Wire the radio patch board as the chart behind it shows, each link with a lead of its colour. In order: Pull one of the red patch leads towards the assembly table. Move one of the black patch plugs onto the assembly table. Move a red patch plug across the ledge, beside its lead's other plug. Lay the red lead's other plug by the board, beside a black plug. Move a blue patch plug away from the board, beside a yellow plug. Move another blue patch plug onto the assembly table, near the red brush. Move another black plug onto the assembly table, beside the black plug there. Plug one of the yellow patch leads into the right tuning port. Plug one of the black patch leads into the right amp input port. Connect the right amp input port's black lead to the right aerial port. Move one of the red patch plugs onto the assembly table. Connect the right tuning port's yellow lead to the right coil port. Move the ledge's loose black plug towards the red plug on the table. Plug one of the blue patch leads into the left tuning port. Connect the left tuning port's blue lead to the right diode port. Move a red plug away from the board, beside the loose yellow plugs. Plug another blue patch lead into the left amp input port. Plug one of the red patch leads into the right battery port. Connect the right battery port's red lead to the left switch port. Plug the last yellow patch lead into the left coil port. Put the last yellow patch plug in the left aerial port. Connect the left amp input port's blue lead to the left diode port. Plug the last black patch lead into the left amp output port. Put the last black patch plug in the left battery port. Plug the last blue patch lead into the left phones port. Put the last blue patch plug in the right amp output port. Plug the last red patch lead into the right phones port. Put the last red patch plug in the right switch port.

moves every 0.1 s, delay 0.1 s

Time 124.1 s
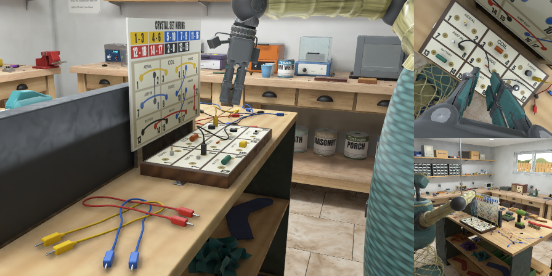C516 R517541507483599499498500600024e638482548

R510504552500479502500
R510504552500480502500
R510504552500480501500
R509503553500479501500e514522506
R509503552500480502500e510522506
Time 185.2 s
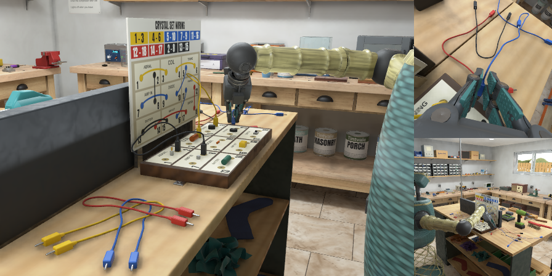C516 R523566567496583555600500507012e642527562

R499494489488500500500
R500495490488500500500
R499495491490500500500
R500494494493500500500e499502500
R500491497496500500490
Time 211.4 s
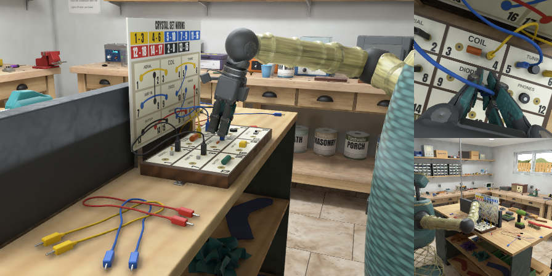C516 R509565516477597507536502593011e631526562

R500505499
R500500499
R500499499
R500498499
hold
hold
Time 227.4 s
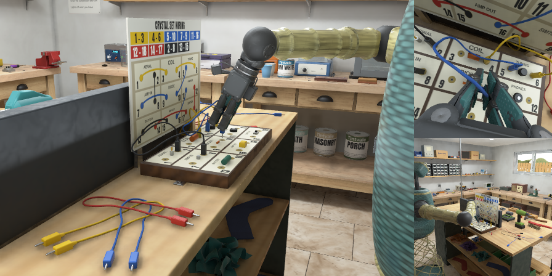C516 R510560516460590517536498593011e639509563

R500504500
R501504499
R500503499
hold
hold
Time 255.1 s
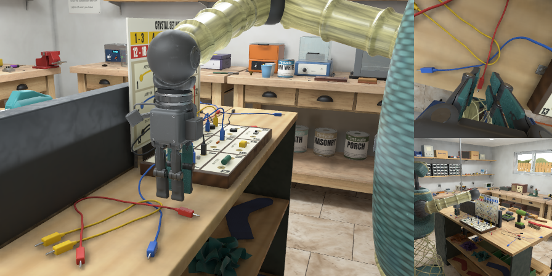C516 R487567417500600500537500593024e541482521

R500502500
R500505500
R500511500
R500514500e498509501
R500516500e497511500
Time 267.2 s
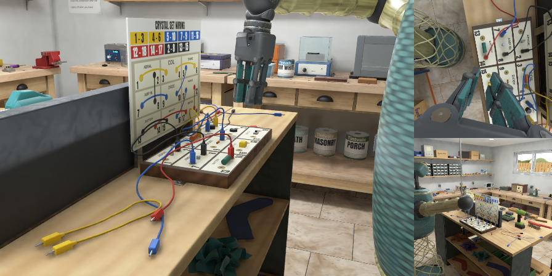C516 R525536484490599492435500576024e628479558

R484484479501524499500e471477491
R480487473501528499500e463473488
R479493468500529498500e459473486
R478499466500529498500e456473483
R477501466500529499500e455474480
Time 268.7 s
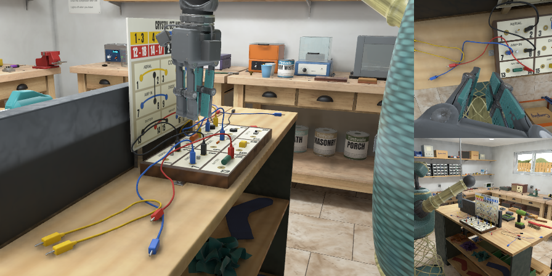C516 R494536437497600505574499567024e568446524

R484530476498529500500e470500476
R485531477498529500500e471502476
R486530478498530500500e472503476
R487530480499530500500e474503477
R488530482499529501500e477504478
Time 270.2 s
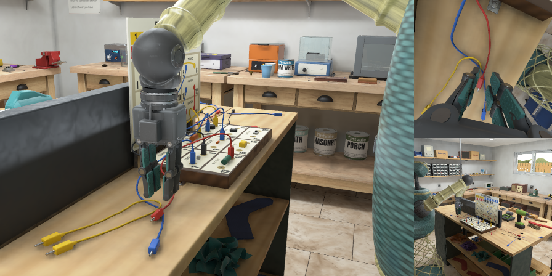C516 R480567417500600500596500471024e542448500

R501516500
R501518500e493509500
R501516500
R500511500
R500505500
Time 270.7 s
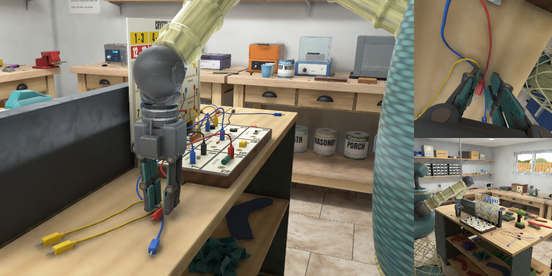C516 R481574417500600500595500470024e539451499

hold
R500501500500500500476
R500501500
hold
hold
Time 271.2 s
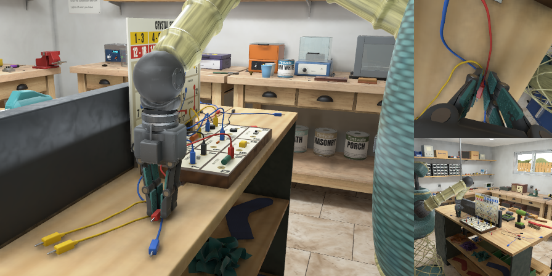C516 R481576417500600501595500470011e538452498

hold
hold
R500496500
R501491500500499500500
R501485501501494500500e506495504
R502482503503488499500e506495504
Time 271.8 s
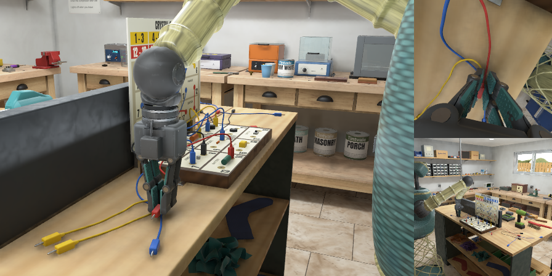C516 R481573417500600501596500471011e539451499

R503483506504480499500e506495503
R503486508506474499500e505495502
R504488509507472500500e505494501
R504488508507471500500e506493501
R504488508507471501500e507492502
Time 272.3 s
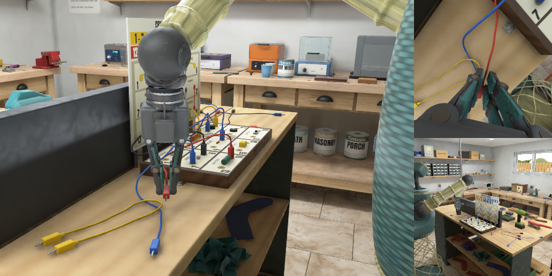C516 R483565421498599511598500519011e543447501

R505488508506471502500e509491503
R504489508506471503500e511491505
R504490509506471503500e513493507
R505492510506471504500e514494510
R505495511505471504500e516496514
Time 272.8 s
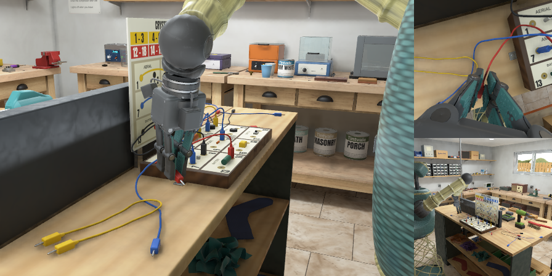C516 R485559425486597518578500563011e548444503

R506497512504471505500e518498518
R506499512503471505500e520501521
R506500512503471506500e522503524
R506500513503472506500e525505526
R506500513502472506500e528507529
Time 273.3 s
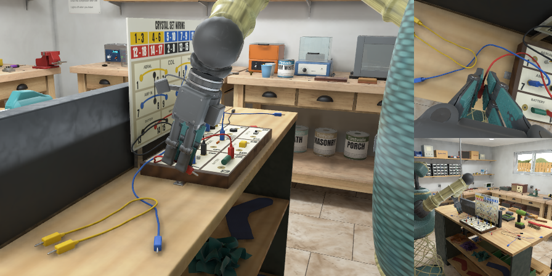C516 R488558433466593511529499596011e560444516

R506500512501471506500e531510532
R506500512500471507500e533513533
R506500512499471507500e535515533
R507503510498471506500e534517532
R506506508498471506506e531519529
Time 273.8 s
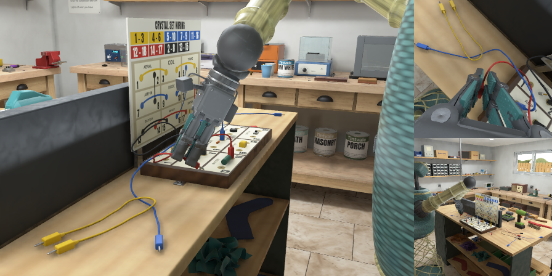C516 R491559439455589491480500598011e574449530

R505509507497470506500e528520525
R504511506497472506500e524519521
R505513506497476505500e518519517
R506514506497481504500
R505512505498488502500
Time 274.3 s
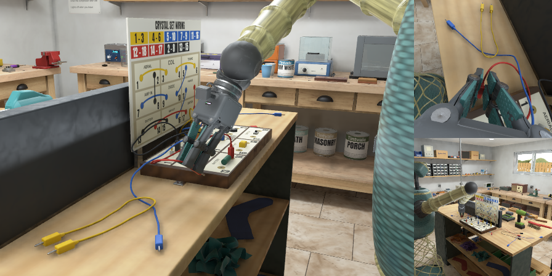C516 R494565443458583463434500575011e589461544

R505507505500495500500
R506501505503499498500
R507495505504500496500
R507492506505500494500
R507492508507500493500
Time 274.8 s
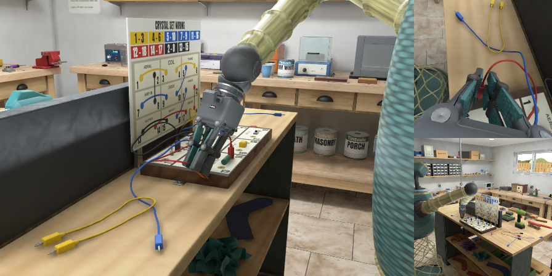C516 R497565445463586464431500572012e591459544

R508494509508500493500
R508495508507500493500
R507496506506500494500
R505495505505500495500
R503491503
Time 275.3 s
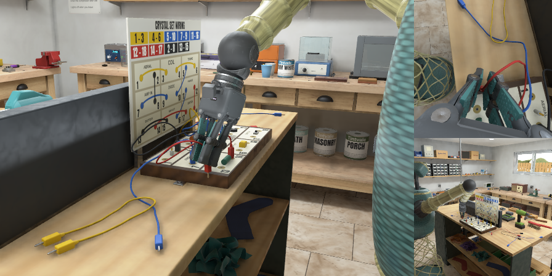C516 R500563449472592472431500572012e591453541

R501484502502502499490
R500473502501508500500e512484495
R500463502500514499500
R501454505500520500500
R503452508500524500500e529462482
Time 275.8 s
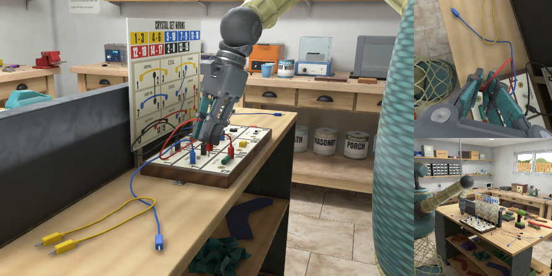C516 R501549450470593478442500581011e596445538

R507458516500527500500e533467484
R511469526500528500500e536474487
R516483537500527500500e538482492
R520494545501527499500e538488496
R522499549501528499500e538493498
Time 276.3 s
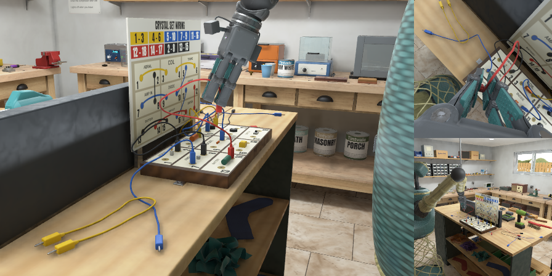C516 R508533467463593497493500600011e619429531

R522500551501528499500e537495498
R523500551501528500500e535496499
R523500550501527500500e531497498
R523501550501527499500e529499498
R523501550501528499500e526501498
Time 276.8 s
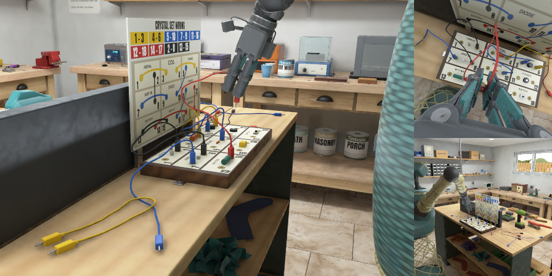C516 R518532491465593514538501593011e635428531

R523500550501528499500e524501498
R522501549501528499500e520500497
R521504546501528499500e513499497
R518509541501528499500e504497497
R513519530501528499500e488494497
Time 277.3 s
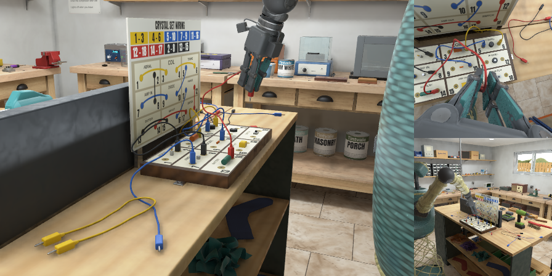C516 R531534519478593530582501557011e648429531

R508529519502527499500e472493498
R505536511502527499500e461494499
R503539506500526500500e458497501
R503535503500521500500e463501503
R502528502500514500500e472504504
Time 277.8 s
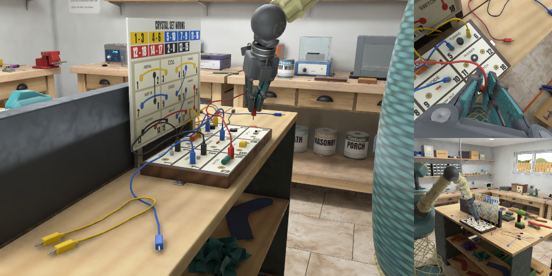C516 R534550525494593537599500517011e634427530

R501519501500508500500e483505503
R500510500
hold
hold
R500500500
hold
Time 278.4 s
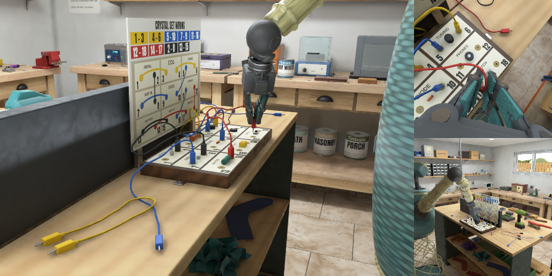C516 R534557526498593538600500507011e625429531

R500501500499500500500
R500504503495500499500
R500507506492500499500
R500507505494500499500
R501505501
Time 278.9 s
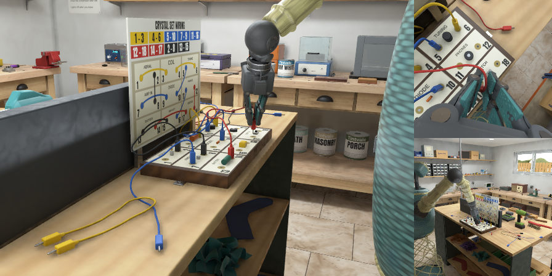C516 R534559527499595532600499507011e627432534

R500504498
R499504498
R500503500
hold
hold
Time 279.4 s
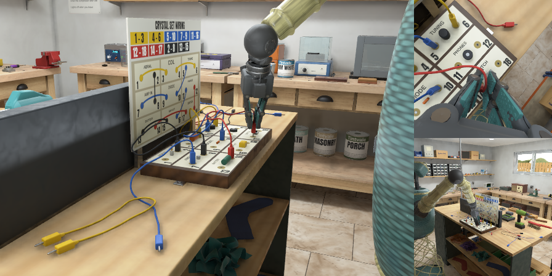C516 R534562527499595530600499507011e627433535

R500504500
R500507500
R500509500
R500510501e495506505
R500513501
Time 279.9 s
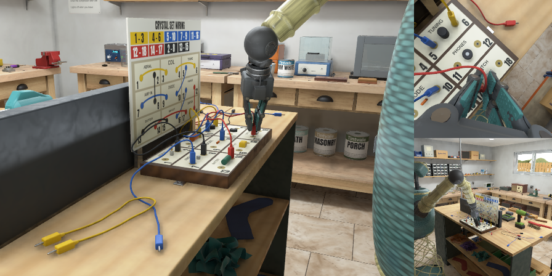C516 R534563527499595530600499507011e626434535

R500516502
R500514502
R500511501
R500506501
R500501500
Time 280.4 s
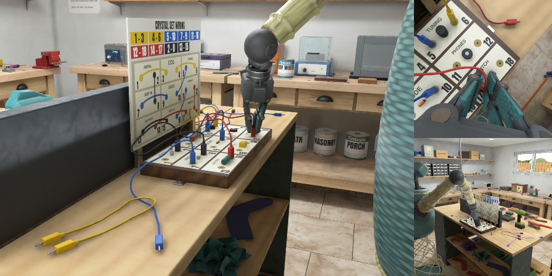C516 R534564527499595530600499507011e625435536

R500499500
hold
hold
R500498500500500500513
hold
hold
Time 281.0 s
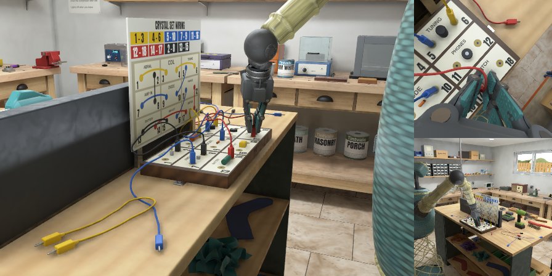C516 R534564528499595530600499507011e625434536

R500500499
R500498497
R500495495
R500490488499500500500e506498499
R501485478497500500500
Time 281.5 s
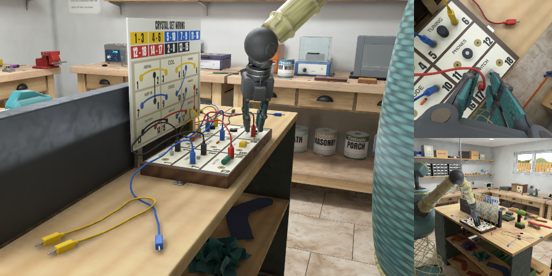C516 R534563527499595530600499507024e625433535

R502481472495500500500
R501476469494500500500
R501469474493500500500e519494496
R501461483493500500500e526497497
R501463491493500500500e525499498
